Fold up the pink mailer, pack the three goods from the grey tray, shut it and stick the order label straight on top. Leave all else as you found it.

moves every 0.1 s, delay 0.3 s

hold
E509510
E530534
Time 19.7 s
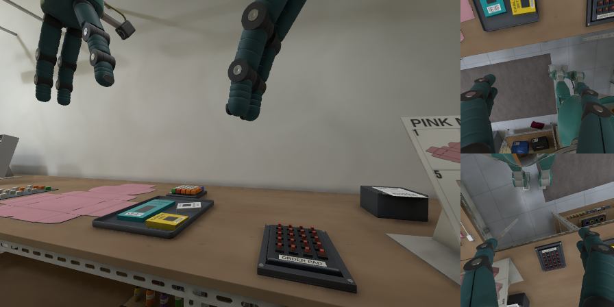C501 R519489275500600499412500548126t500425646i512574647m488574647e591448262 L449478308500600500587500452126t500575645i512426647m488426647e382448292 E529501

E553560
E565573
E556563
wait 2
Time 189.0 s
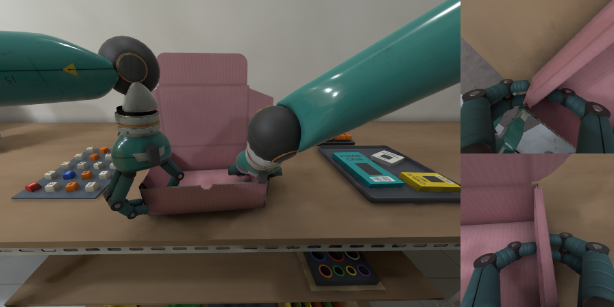C528 R514563344499573568600496505008t500491628i512516630m488516630e574478285 L462559312493600494567509574022t500520629i512482630m488481630e406499272 E500528

R501508500 Li500500499
R501510500t500503499
R502513500
R502514499i500495498
R502516499
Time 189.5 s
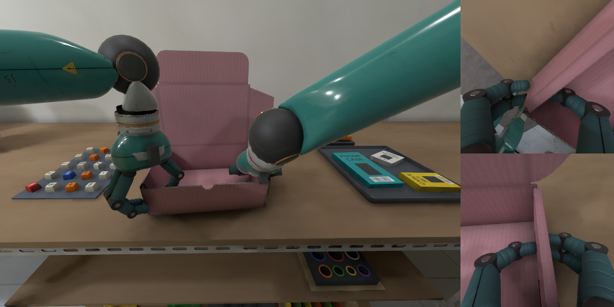C528 R515562344499571570600497505006t500492628i512515630m488515630e574479285 L462559312493600494567509574022t500520630i512482631m488481630e406499272 E500528

R502518499 Lt500499499
R503518499
R503518499
hold
R502512500
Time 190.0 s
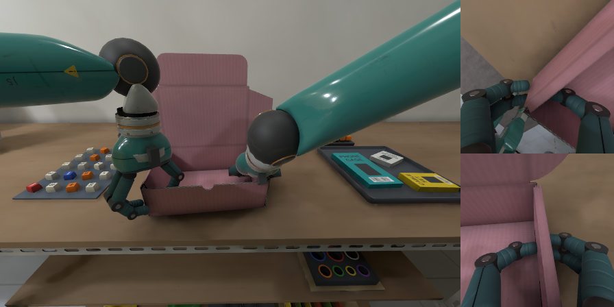C528 R514564345499572569600496505005t500492627i512515630m488515630e573480285 L462560312493600494567509574022t500520630i512482630m488481630e406500272 E500528

R502512500
hold
hold
L499500501499502500500t500502500i500497500m500498500
R502514500 L498500501499505500500t500504500i500495500m500495500
R502515500 L497499501500506500500t500505500
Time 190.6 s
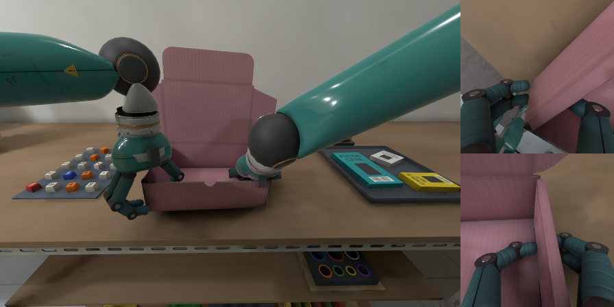C528 R514565345499573569600496505006t500492628i512515630m488515630e574481285 L462559312493600494567509573021t500520629i512482630m488481630e406500272 E500528

R502517500 L498499501500506500500t500505500
L498499501499505500500t500506500i500496500m500496500
L498500502499505500500t500505500
R502518500 L498500502499505500500t500507501i500495500m500495500
L498499502500506500500t500505500i500497500
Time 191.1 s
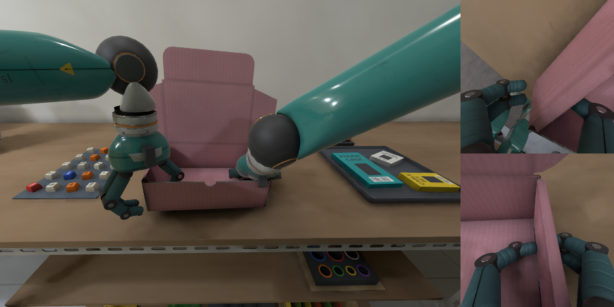C528 R515565345499573569600497506006t500492628i512515630m488515630e574481285 L461559312493600494573509568031t500525629i512477630m488477631e406499272 E500528

L498499504501509501500t500505500i500496500m500496500
L498499505502512502500
L498499507503514502500t500501500
L498500509504516502500t500499500
L499500509505517503500t500498500
